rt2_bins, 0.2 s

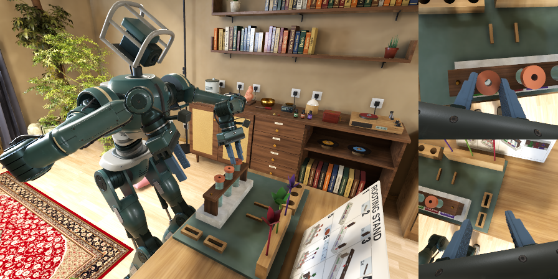R 471 -281 293, 41 22 -88, 47 -88 0, 54. L 470 71 165, 40 -13 -91, -29 -96 0, 35. Base. Camera 805 -710 616, -47 79 -40, 85 52 2

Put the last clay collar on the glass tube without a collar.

0 128 128 128 128 128 128 129 128 128 128 128 127 128 129 128 128 128
